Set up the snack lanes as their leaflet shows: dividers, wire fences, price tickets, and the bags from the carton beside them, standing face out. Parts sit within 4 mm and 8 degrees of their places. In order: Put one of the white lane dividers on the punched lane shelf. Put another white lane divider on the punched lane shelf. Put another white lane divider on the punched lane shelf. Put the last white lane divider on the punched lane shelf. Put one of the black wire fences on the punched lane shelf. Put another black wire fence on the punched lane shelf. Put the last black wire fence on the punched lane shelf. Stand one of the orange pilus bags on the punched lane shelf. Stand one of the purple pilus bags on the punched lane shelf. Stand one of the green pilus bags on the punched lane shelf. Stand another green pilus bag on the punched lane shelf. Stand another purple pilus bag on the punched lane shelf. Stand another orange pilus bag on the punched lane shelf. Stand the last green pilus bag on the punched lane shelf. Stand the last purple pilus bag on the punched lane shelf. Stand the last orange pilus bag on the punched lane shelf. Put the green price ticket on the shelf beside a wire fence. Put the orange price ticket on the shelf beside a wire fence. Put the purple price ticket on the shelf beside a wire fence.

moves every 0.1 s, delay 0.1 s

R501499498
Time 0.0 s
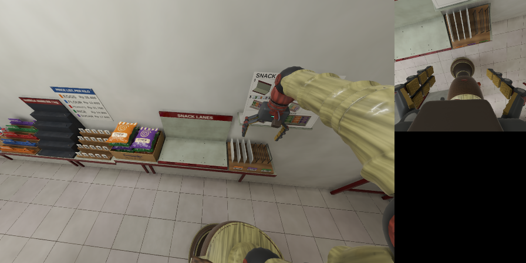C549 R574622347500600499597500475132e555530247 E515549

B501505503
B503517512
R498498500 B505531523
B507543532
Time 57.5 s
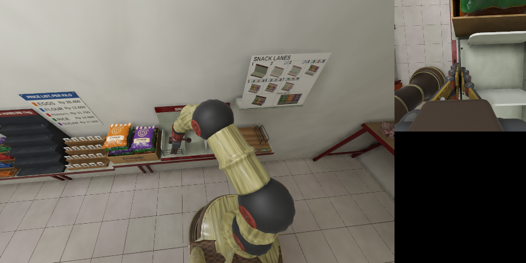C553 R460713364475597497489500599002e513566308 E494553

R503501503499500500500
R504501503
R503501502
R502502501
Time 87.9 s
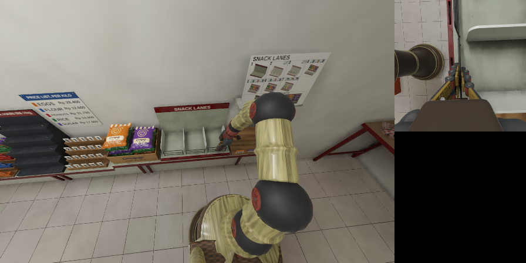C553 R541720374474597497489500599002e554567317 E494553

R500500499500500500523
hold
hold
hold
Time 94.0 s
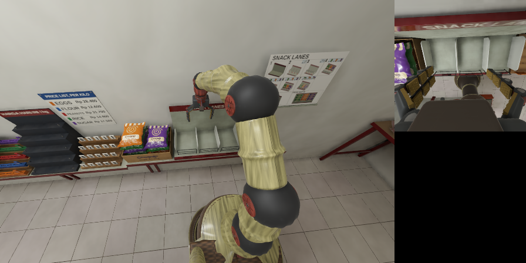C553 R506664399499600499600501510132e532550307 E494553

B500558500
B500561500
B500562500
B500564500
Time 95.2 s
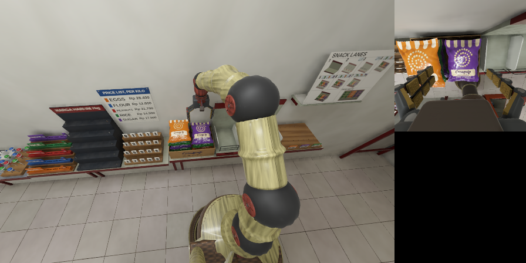C553 R507664399500600499600500510132e533549307 E494553

B500549500
B500544500
B500539500
B500534500
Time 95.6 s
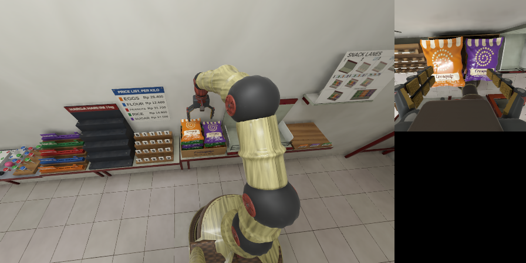C553 R507664399500600499600500510132e536549307 E494553

B500529500
B500523500
B500516500
B500509500
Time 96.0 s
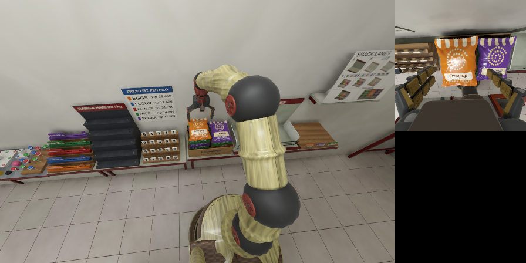C553 R508664399500600499600500510132e535549307 E494553

hold
hold
hold
hold
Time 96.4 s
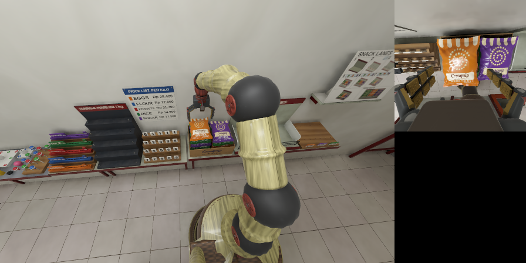C553 R507664399499600499600501510132e533549307 E494553

R499500499499500500500
R499509501494499499500
R498519503490498499500
R498528504488499499500
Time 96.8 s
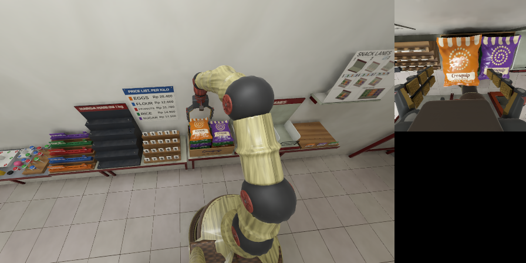C553 R506666400500600493599500511132e532551311 E494553

R498532503490499498500
R499531501494499499500
R500527498
R502525497
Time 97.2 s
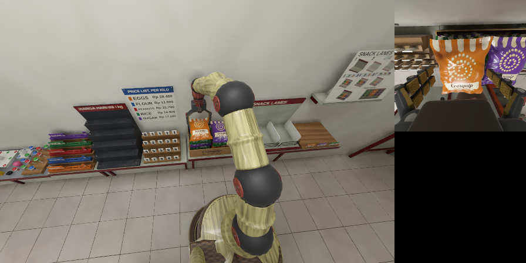C553 R505681400503598480599500512132e529562322 E494553

R502525498
R501525499
R501522500500500500487
hold
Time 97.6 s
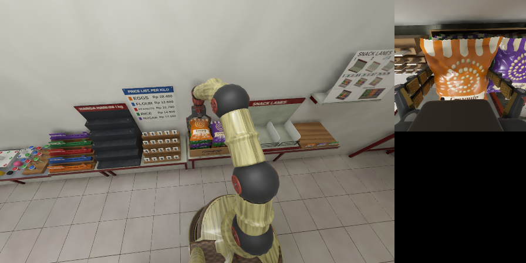C553 R505692400503598481599500512132e527567327 E494553

R501499499501500501475
R501493498
R502494498500500500467
R501495499
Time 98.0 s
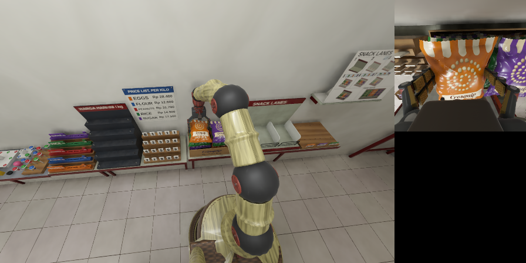C553 R505693400502598481599500512120e528568327 E494553

hold
R501497500
R501497499500500500490
R501498498500500500490
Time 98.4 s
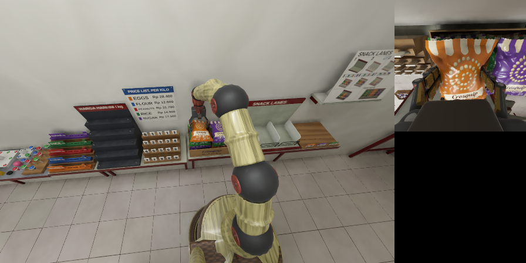C553 R505692401503598481599500512095e527568327 E494553

R501498498500500501490
hold
R501499499501500500496
R501499499
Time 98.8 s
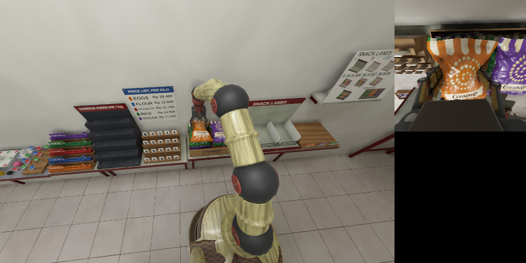C553 R505692400502598481599500512084e527568327 E494553

hold
hold
hold
hold
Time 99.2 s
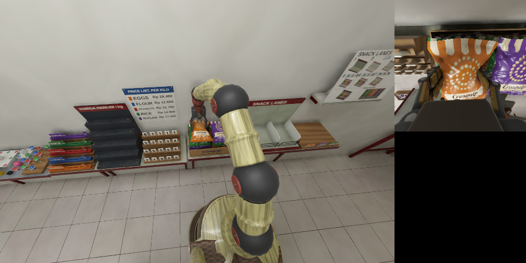C553 R505692400503598481599499512083e527568327 E494553

hold
R502499499
hold
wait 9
R501483498
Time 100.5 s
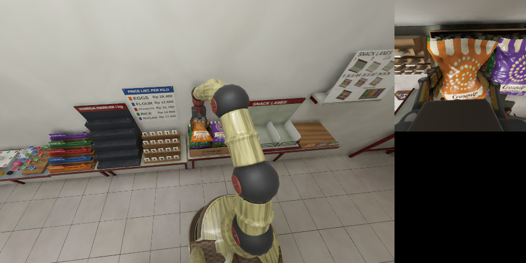C553 R505692401503598481599499512083e527568327 E494553

R502466498
R507454498501500501500
R515453496503501502500
R530464494507501503500
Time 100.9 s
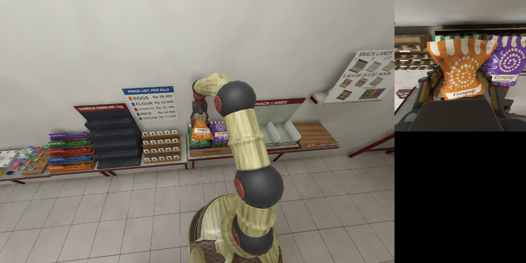C553 R507678400502598483599500512082e530562322 E494553

R545479491511501505500
R553491489513502505500
R555495490514502505500
R554497490514502505500
